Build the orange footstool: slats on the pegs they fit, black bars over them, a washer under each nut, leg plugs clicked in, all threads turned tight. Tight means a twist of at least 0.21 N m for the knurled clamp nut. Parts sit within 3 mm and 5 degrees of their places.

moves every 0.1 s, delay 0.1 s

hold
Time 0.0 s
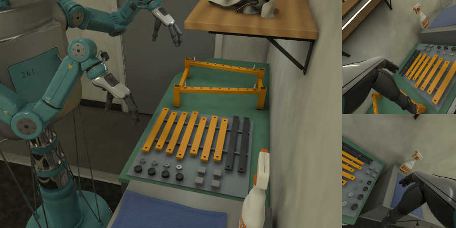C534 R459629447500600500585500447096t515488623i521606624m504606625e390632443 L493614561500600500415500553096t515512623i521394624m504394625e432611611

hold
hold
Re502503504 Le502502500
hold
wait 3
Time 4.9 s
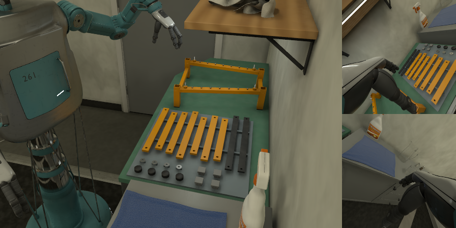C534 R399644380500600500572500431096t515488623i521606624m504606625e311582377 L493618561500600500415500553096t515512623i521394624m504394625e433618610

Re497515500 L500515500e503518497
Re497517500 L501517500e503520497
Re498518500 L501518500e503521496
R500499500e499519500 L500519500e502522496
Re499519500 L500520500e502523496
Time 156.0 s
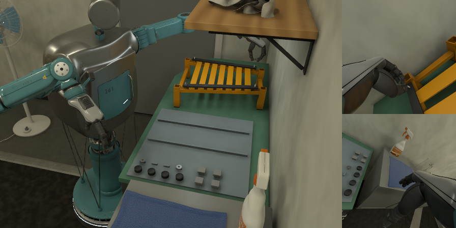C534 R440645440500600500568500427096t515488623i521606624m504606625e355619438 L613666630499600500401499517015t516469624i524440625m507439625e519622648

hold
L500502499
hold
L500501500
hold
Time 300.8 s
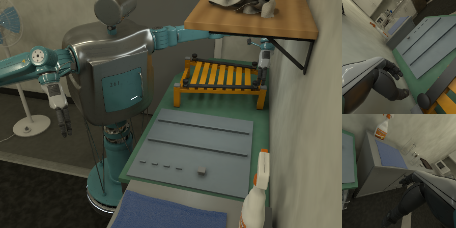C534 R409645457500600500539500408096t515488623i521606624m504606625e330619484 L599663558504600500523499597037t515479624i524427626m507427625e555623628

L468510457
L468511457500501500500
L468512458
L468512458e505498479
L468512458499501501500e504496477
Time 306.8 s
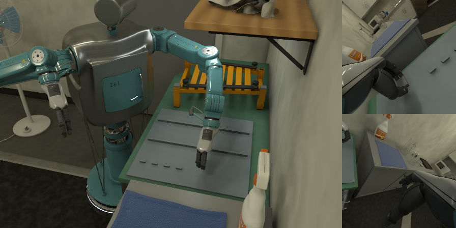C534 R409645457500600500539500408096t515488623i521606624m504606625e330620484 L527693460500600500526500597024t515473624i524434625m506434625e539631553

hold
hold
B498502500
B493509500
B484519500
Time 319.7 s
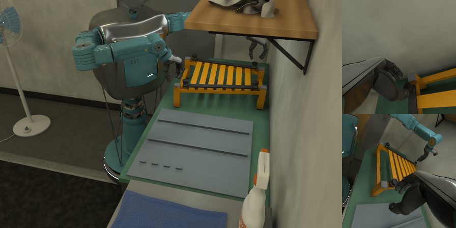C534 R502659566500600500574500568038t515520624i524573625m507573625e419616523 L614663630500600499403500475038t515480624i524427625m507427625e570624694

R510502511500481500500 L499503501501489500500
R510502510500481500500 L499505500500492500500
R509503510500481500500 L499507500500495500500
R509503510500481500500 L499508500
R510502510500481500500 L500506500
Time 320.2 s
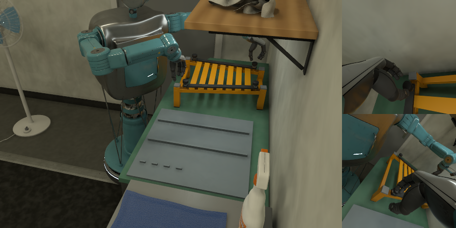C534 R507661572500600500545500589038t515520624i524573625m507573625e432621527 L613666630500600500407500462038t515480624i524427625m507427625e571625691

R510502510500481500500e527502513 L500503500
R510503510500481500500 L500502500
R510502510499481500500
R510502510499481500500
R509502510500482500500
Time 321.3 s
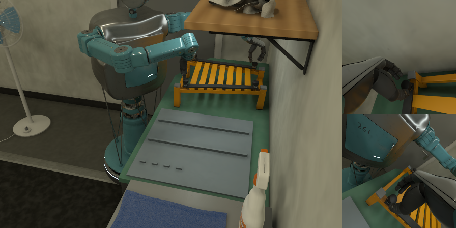C534 R514662579500600500499500600038t515520624i524573625m507573625e451624539 L613667630500600500407500463038t515480624i524427625m507427625e571625691

R506503507500488500500e515492514
R505505505500491500500e511495511
R503507503500495500500
R501508501500498500500
R500506500
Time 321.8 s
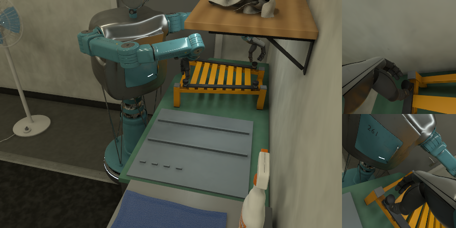C534 R516665582500600500483500599038t515520624i524573625m507573625e456623544 L613667630500600500407500463038t515480624i524427625m507427625e571625691

R500504500
R500502500
R500501500
hold
hold
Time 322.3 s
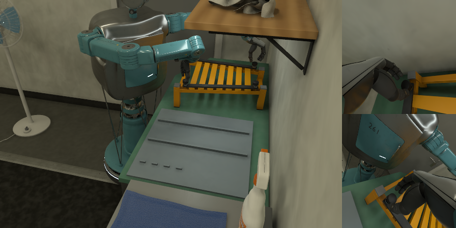C534 R516667582500600500483500598038t515520624i524573625m507573625e456623544 L613667630500600500407500463038t515480624i524427625m507427625e571625691

R500507500 L500507500
R499513500t500503500i500497500m500497500 L500513500t500498500i500502500m500503500
R499513500t500505500i500495500m500495500 L500513500t500496500i500505500m500505500
R500510499i500495500m500495500 L500509501t500496500m500505500
Rt500504500i500495500m500495500 L500505501t500496500i500505500m500505500
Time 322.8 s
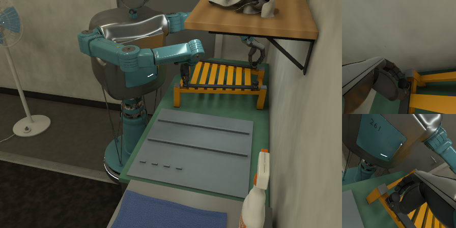C534 R516672582500600500483500598030t515524624i524569625m507569625e456626543 L613671630500600500407500463031t515477624i524431625m507431625e571626692

R500502500500504500500t500504500i500495500m500495500 L500502500500504500500t500497500i500505500m500505500
R500500500500523500500t500504500i500495500m500495500e482496483 L500501500500523500500t500497500i500505500m500505500
R500500500499544500500t500501500i500499500m500497500 L500500500500544501500t500501500i500505500m500501500
R500500500499554499500t501509498i499495499m500495498e460484470 L499499500500554500500i500505500
R500500499501555499500t502520493i498489496m499490495 L499499500499555500500t500495499i500503499m500503499
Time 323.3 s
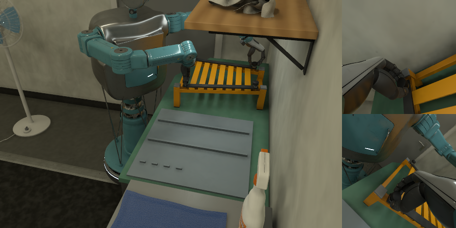C534 R516672582500600498535502593024t515527624i524565626m507565626e445623534 L613672630500600501401499515026t516476624i524436626m507435626e565627703

R500499499501549499500t503529489i498485495m499486494e474463489 L500500500499549500500t501483496i499508497m499509496
R500499499501542499500m499487494e483452500 L500500500499542500500t502473492i498514495m499514494
R501499499501538499500t503528490i498485495m499486494 L500499500499538500500t502472490i497515494m499514493
R500498500501535499500 L500499499499536500500i497516494m500514494
R500499500500534500500e502467515 L500499499499534500500
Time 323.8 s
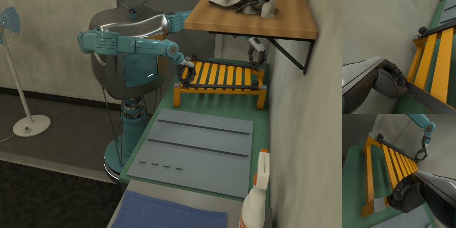C534 R516672582500600500591500541020t515529624i525563625m506564625e437600535 L613672630500600500441500581020t516472624i524436625m506437625e560628710

R500499500500533500500i497486495e505492506 L499498500500533500500e505501493
R500499500500538500500e509513499 L499499500500538500500i498516495
R500499499500545500500e518519502 L499499500500545500500
R500499499500551499500 L499499500500551500500
R501499499500555499500 L499499500500554499500
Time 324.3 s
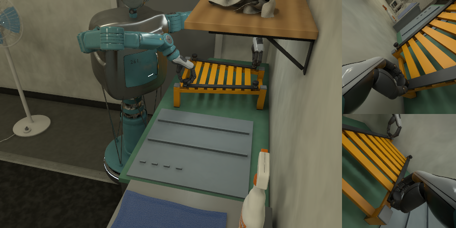C534 R516672582500600500594501467020t515529624i525563625m506564625e444602539 L613672630499600500513500599020t515471624i524436626m507437625e567627700

R500499499499546499500e530513520 L499498500500545499500
R500498499499524500500 L499498500500524500500
R500499499500507500500 Lt503476492i497515495
Lt502482494i498512496m499510496
Lt502479493i498513496m499512495
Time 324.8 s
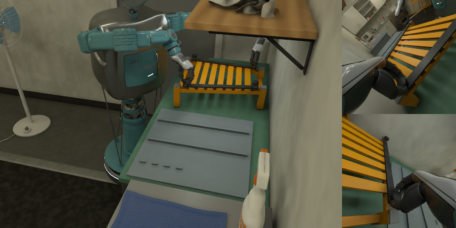C534 R516672582500600500573500431020t515528624i524563625m506564625e452606544 L613672630500600500552501585021t515472624i524436626m507437625e572626689

Rt501516495i498493498m500493497e499502498 Lt501488497i499507498m499507498
R499499499500498500500t500502500i500499500m500499500e498508495 L499499501500498499500t500499500i500501500m500501500
R499499499500487500500t500499500i500501500m500501500e491513487 L499499501500487499500t500501500i500499500m500499500
R499500499500468501500t500499500i500501500m500502500 L499500502501468500500t500501500i500498500m501498500
R499500500500453501500t500499500i500502500m500502500 L499500502501453500500t501501499i500498499m500498499
R499500500500448500500t499499500i500502500m500503500 L500500501500448500500t501502500i499497500m500498499
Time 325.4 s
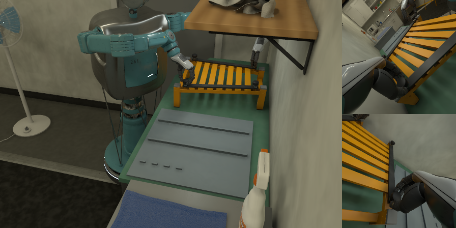C534 R516672582500600500586500449025t516525625i524565625m506565625e448610539 L613672630500600501532500595025t514474624i525434626m507434626e569626695

R500500500501449500500t499497500i500503500m500503500 L501500500499449500500t501503500i500496500m500498499
R500501500501454500500i500502499e480508487 L501499500499453499500e485505523
R500500500501458499500t500498500m500501500 L500499500499457499500i500498500m500498500
R500500500501459499500t500500499i500501500 L499499499499459499500m500499500
R501499500501459500500t500501500e503529498 L499500499499459499500t500499500i499500500
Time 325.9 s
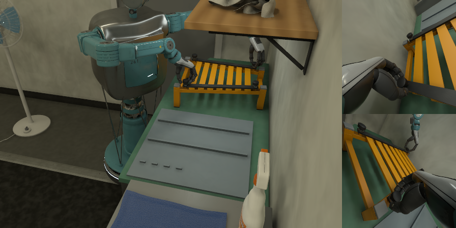C534 R516672582500600499591500540031t515523624i524569625m506569625e436617529 L613672631500600501441499581032t515477624i525430626m507431625e560628710

R501500500500458500500m501501500e511540503 L500500500499459500500
R500501500500454500500i499500500 L501500500499455500500m499500500
R500501500500448500500t500501500i499499500m501499500 L500500499500448500500i500502500m499501500
R501500500500444500500t500505500i499495500m500495500 L500500499500444500500t500496500i500506500m500505500
R501500500499445500500e541498533 L501500500500445500500
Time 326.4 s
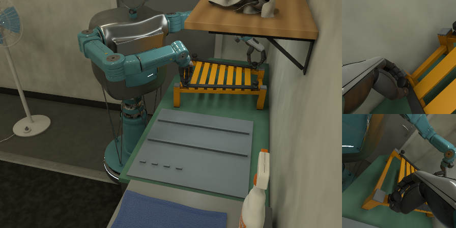C534 R516672582500600501528500596030t515524624i524569625m507569625e448632536 L613672630500600500400500508030t516476624i524431626m506431625e567627701

R500500500499477500500t500505500i500495500m500498500 L500500500501477500500i500506500m500505500
R500500500499521500500t500502500i500499500e483495486 L499500500501521500500t500502500i500506500m500505500
R499500499499548500500t500513496i499494498m500494497 L499500500500548500500i500501500m500505500
R499500499499556500500t502523492i498489496m499488495 L499500500500556500500t500492499i499505499m500503499
R500500500500553499500t504529489i498485495m499485494e467478479 L499500499500553500500t501481495i498511496m499507496e483506527
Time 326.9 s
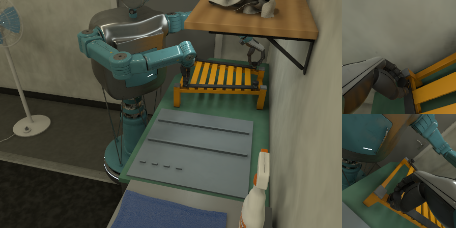C534 R516672582500600500529501596024t515528625i524566626m507567625e446630535 L613672631500600500400500508025t515476624i524435627m507436626e565627703

R500499500501547499500 L498500499500547500500t503471491i498517494m499512494
R500499500501543499500m500486495 L498500499499543501500t503472490i497518494m499513494
R499499500500541499500e494481499 L499499500499542501500t504472490i497519493m499514494
R499499500500541500500e502502501 L499499500499543500500
R500499500500543500500e511515504 L498499500500544500500
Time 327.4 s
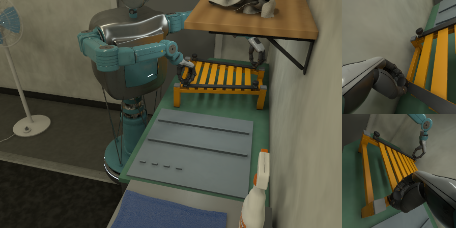C534 R516672582500600499594500533020t515530624i524565625m506565625e436619529 L613672630500600500448500586020t514471624i524435626m506438625e561628710

R500499500500547500500 L498499500500547501500t505473490m500513494
R500499500500551500500t502520493i498490497m500490496 L499499500500551501500t503481494i498514496m500509496
R500499500500554500500t500506498i499497499m500497499 L499499501500554501500t501494499i499504499m500503499
R500499500500545499500t499500500i500501500m500501500 L498499501500545500500t500501500i500499500m500499500
R500499500500506500500t500499500i500502500m500502500 L498499501500506500500t500501500i500499500m500499500
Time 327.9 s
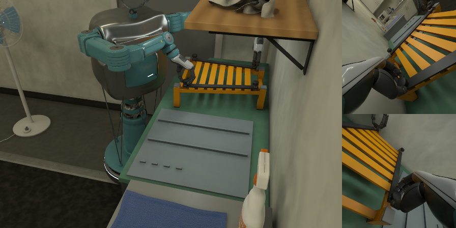C534 R516672582500600500584500446022t515528624i524565625m506565625e450621538 L613672630500600500535500594022t514472624i524434626m505437625e570626693

R500500500500466501500i500503500m500502500e477499483 L499500501501466500500t500502500i500499500m500499500
R499500500500449500500t501500499i500503500m500503500 L499499501500450500500t501502500i500498500m500499500
R499500500500447500500t499499499 L500499500499448500500t501504500i500496500m500498499
R500500500500450500500e477503486 L501500500499451500500t500503500e483507525
R501500500501454499500t499498500 L500499500499454500500t500501500
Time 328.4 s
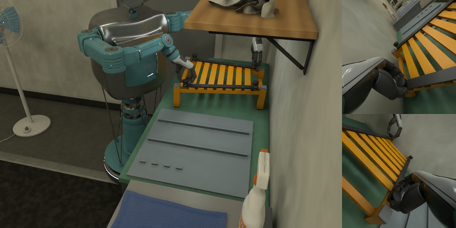C534 R516672582499600499600501506028t516526624i525569625m506569625e438622530 L613672631500600502473498596030t514476624i524430626m505432625e562628708

R500499500501456499500 L500499499498456500500
R500499499501457500500 L500500499499457500500i500500499m500499500
R501500500501457500500i499500500m500499500 L500500499500456500500t501499500i500505499m501500500
R501501500501453500500t500504500i499496500m500495500 L500499499500452500500t501495500i500508499m501504500
R501500500500449500500 L500500499500449499500i500506500m501504501
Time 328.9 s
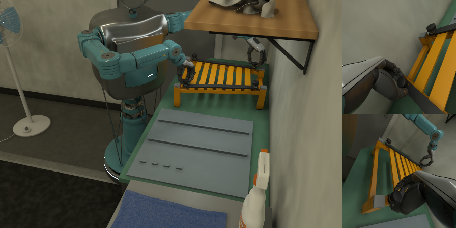C534 R516672582499600500564501577029t515524624i524569625m506568625e440630531 L613672630499600501411499546029t514476624i524431625m506432625e562628707

R500500500500477499500t500503501i500496500m500501500 L501500500500478499500i499500500m501504501
R500500500500521499500t500499501i500499500m500499500 L500500500500521500500t501498500i499501500m500500499
R499500500499545500500t500511497i499495499m500494498 L499499501500545500500t502486496i499507498m500505497
R500500500500548500500t502522493i498490497m499488496 L500500500499548500500t502476492i499513496m499510495e489504516
R500500499500546499500t503528489i498486495m499485493 L501500499499547500500t502473490i498517494m499514494
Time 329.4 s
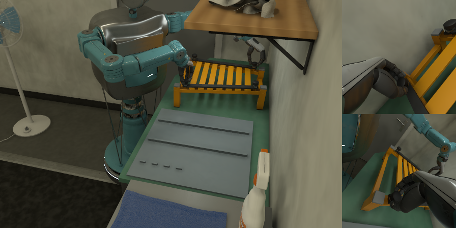C534 R516672582499600499571501571023t515528624i524565625m507566626e437627529 L613672631500600501416499554022t516471624i524433626m506434625e561628710

R500499499500545499500m499486494e495484498 L500499499499546500500
R500499500500545500500t502527490i498486496m500484494 L500498500499545500500t503474490i497517495m500513495
R500499500500547500500m500485494 L500498500500547500500
R500499499500549499500 L500499500500549500500
R500499499500552499500 L499499500500552500500
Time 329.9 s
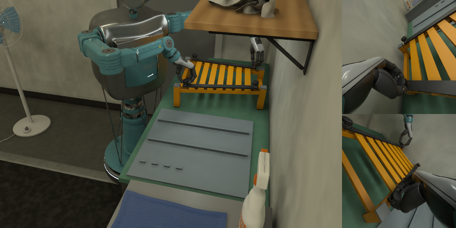C534 R516673582499600500600501493020t516529624i524564625m507565625e441621532 L613673630500600500486499599020t514470624i524435626m506436625e565627704

R500499499500555500500e536493527 L499499500500555499500e523493456
R500499499500544500500 L499498499500544500500
R500499499499522500500 L499498500500522500500
R499499499
hold
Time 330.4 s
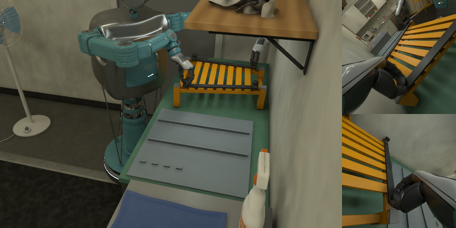C534 R516672582500600500573500432020t516529624i524563625m507564625e453620541 L613673630499600499552501585020t514470624i524435626m506436625e572625689

hold
R499499499500498500500t500515496i499494498m499493498 L499498500501498499500t502486496i499508498m500506498
R499499499501494500500t500499500i500499500m500499500 L499498500501493499500t500501500i500501500m500501500
R499499499501476501500i500501500m500501500 L499499500501476499500i500499500m500499500
R499500500500457501500t500499500i500501500m500502500e470501476 L499499501500458500500t500501500i500498500m500498500
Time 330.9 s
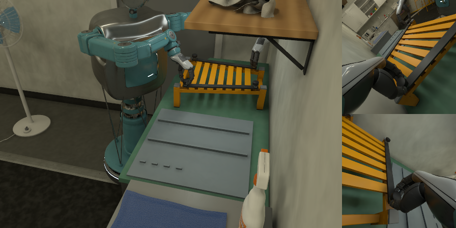C534 R516672582500600500582500443024t517526625i524565625m506565626e450620538 L613672630500600501539499592023t513473624i524434626m506435625e570626694

R499500500500449500500t499499500i500502500m500503500 L499499501500449500500t501501500i500497500
R499500500501448500500t499498500i500502500m500503500 L500500500500448500500t501502500i500497500m500498500
R500500500501450500500t499497500i500503500e475502485 L501500500499450499500t501503500i500497500m500498499
R500500500501453500500 L500499500499453499500t500502500
R500499501501456500500t500499499i500501499 L500499500499456499500t500501500
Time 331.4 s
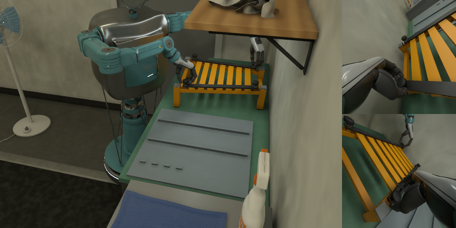C534 R516672582499600499596501529030t516524625i524569626m506569625e436621529 L613672631499600501451499587030t514475624i524430626m506431625e561628710

R501499500502457500500t499500500m500501500 L500500499499457499500t501500500
R501499500501457499500 L500500499499457499500
R501500500501453499500 L500499499499453500500
R500500500500448500500i500502501m500499500 L500500500500448500500i500502499
R500501500500445500500t499505500i500497501m500495500 L501500500500445500500t501496500i500507499m500504500
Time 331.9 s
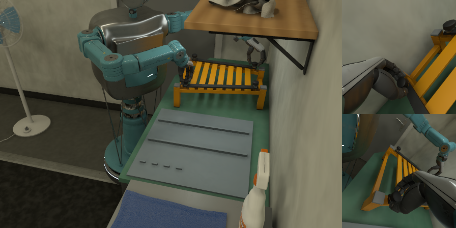C534 R516672582500600500540500592031t516523624i524570625m506569625e443631533 L613672630499600500402499520030t514475624i524430626m506430625e564627705

R500501500500444500500e541500533 L501500500500444500500i500506500
R500500501500472500500t500505500i500494500m500495500 L500500500500472500500
R500500500499517500500t500502500i500494500m500500499 L499500499501517500500t501501500i500498500m500504500
R499500499498547500500t500501500i500498500m500499500e465494471 L498500500501547500500m500504501
R499500499499556500500t501513496i499494498m500493497 L499500500500556500500t500499500i500502500m500499501
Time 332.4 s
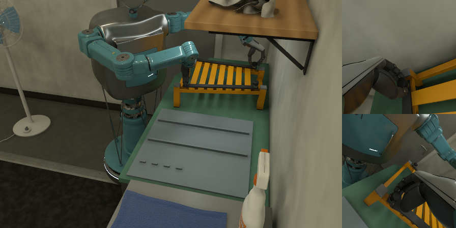C534 R516672582500600499527501596024t514527625i524565626m506566626e446631535 L613672630500600500400500506026t515475624i524433625m506435625e566627702

R500500500500553500500t504523492i498490496m499487495e478490484 L500500500500553500500t501487497i499509498m500504498e482505528
R500499500501547499500t504530488i497486495m499484493e477475487 L500500499499547500500t502477493i498515496m500509495
R500499500501543498500t504529489 L499500499499543500500t503471490i497518495m499513494
R499499500500541499500i498486495e493479498 L499499500499542500500t504473490i497516495
R500499500500541499500e502503501 L499499500500542500500t504473490i497517494
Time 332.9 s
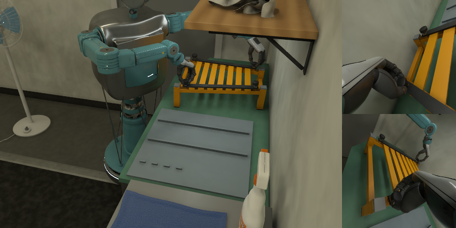C534 R516673582499600499591501541020t515529624i524565625m506564625e436620529 L613673630500600500441500581020t514470624i524435626m506436624e560628711

R500499500500543499500e510517504 L499499500500543500500
R500499500501547500500 L499499500500546500500
R500499500501551500500t503522493i498489497m500489496 L499499500500550500500t504480493i498513496m500509496
R500499500500553500500t501508498i499496499m500496499 L499499500501554500500t501493498i499504499m500503499
R500499500499548499500t500499500i500501500m500501500 L499498500500548500500t500501500i500499500m500499500
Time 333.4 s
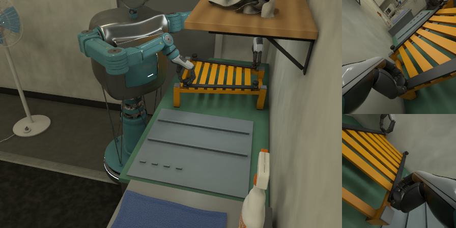C534 R516673582499600501590501456021t515529624i525565625m506564625e447623535 L613673630500600500525500597021t514471624i524434626m505436625e568626698

R500499499499510499500t500499500i500501500m500501500 L499499500500510500500t500501500i500499500m500499500
R499499500500469500500t500499500i500502500m500502500e478500483 L499499500501469499500t501501500i500498500m500498500
R498500500500450501500t500500499i500503500m500503500 L498499501501450499500t501501500i500498500m500498500
R499500500500447500500t500498500i500503500m500504500 L500499500500447500500t501503500i500497500m500498500
R500500501501449500500t500498500i500502500e474501485 L501500500499450500500m500498499
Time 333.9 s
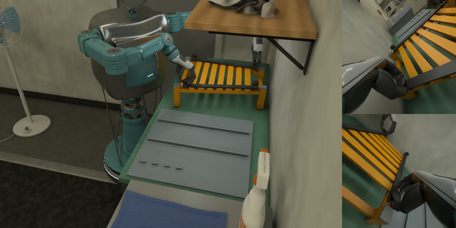C534 R516672582499600499600501496027t515526624i525568625m506568625e440625531 L613672630499600501484499599027t514474624i524431626m505432625e563627706

R500500500501453500500i500501500 L500500500499453499500t500501500m500499499e488503518
R501499499501455500500 L500499500499454499500t500501500
R501500499501455500500i499500500 L500499499499455499500m501500501
R501500500501455500500t500502500i499498500m500498500 L500499499499455500500t501499501i500503500m501500501
R500500500500451500500t500505500i499495500m500495500 L500499500500451500500t501496501i500506500m501503501
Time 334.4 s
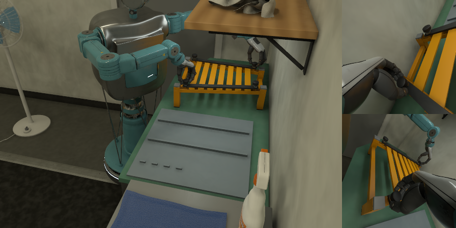C534 R516672582499600500569501572030t515524624i524569625m506569625e438630530 L613672630499600500415499553030t514476624i524430626m506431625e561628710

R500500500500450499500e526511518 L501500500500450500500i500507499m500505500
R501500500501482499500t500504500i500495500m500495500 L501500499500482499500t501494500i500502500m500505500
R500500500500525500500i500498499m500498499 L500500500500525500500t501499500m500505500e492502513
R499500500499545500500t501515496i499493498m500494497e475476484 L499500500500545500500t501498499i500499500m500505500
R500500500500546500500t503525491i498489496m500489495e486481492 L500500499499546500500t500490497i499507498m500504498e489505515
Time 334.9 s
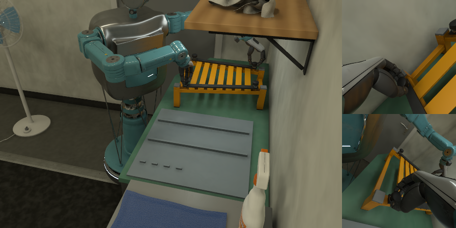C534 R516672582500600499565501576022t514528624i524565625m506565625e439628530 L613672631500600501412499548024t515473625i524433626m506436626e561627709

R500500500500544499500t505529489i498486496m500487495e487472495 L499500499499544500500t501479494i498514496m500508496
R499500500501543499500t505529489i498485496m500486495e495482498 L499500499499544500500t502470489i498518494m500513493
R499499501500543499500m499487495e504504502 L499499500500544500500t503470489
R500499500500546500500i497485495 L499499500500545500500
R500500501500549500500 L499499500500548500500m499514494
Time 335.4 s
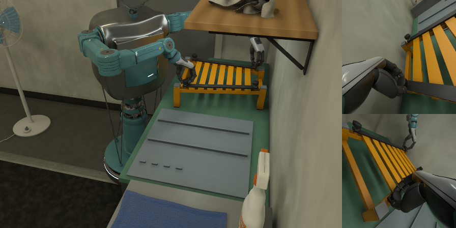C534 R516673582499600500600501504020t514529624i524565625m506564625e438624530 L613673630500600500475500597019t513470624i525436625m507436625e562628707

R500500500500551500500 L499499500500552500500t505472489
R500499500500554500500 L499499500500555500500
R500499500499546500500 L498499500500546500500
R500499500499524500500 L498498500500524500500
R499499500499507500500 L498498500501507500500t507472489
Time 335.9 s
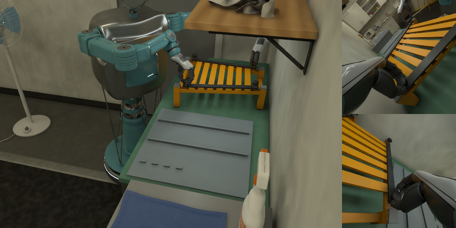C534 R516673582500600500574500432020t514529624i523564625m505563625e453623540 L613673630500600499552501586019t512470624i525436625m507436625e571626690

hold
hold
R500499500500499500500t503517495i499492498m500494498 L498499501501498500500t504484495i498509497m499508497
R500499500500494500500t500502500i500499500m500499500 L498499501501493500500t500498500i500501500m500501500
R500499500500476500500t500499500i500501500m500501500 L499499501501476500500t500501500i500499500m500499500
